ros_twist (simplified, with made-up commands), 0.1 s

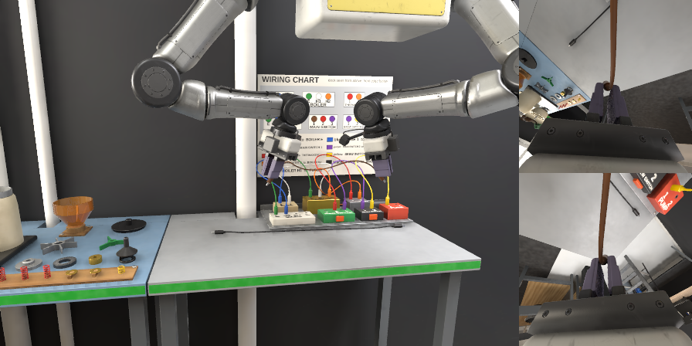R 48 -97 208, 6 -29 -96, 72 -65 25, 11. L 71 211 207, 10 28 -96, -73 -63 -26, 11. Base. Camera -770 379 368, 97 -16 -19, -16 -99 0

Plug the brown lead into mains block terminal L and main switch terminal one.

right_twist: {linear: {x: 0.179, y: 0.000, z: 0.005}, angular: {x: 0.45, y: -0.34, z: -0.31}}
right_gripper: {position: 0.000}
left_twist: {linear: {x: 0.174, y: -0.179, z: 0.011}, angular: {x: -0.50, y: -0.32, z: 0.35}}
left_gripper: {position: 0.000}
cmd_vel: {linear: {x: 0.000, y: 0.000}, angular: {z: 0.00}}
